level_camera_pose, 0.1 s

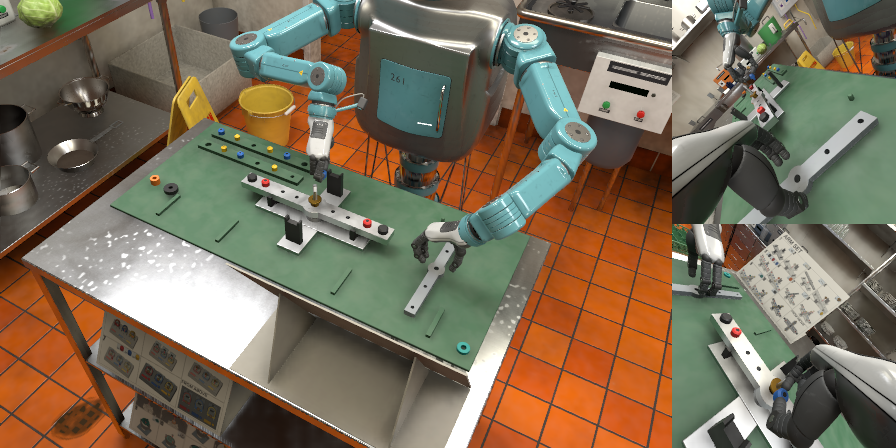R -22 864 1051, 0 100 1, -25 1 -97, 5, tips 18 32 107, 18 60 108, 7 45 63. L 235 931 847, 0 100 0, 86 0 -51, 50, tips 15 -14 125, 21 -79 126, 4 -79 126. Base. Camera 978, 1 70 72, 100 -1 0
R494716513500600501475501403005t500500500i500500500m500500500 L559733462500600500586500449050t500500500i500500500m500500500 B500500500

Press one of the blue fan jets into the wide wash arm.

R504716500500600500475500403000t501515492i503485491 Li501500500
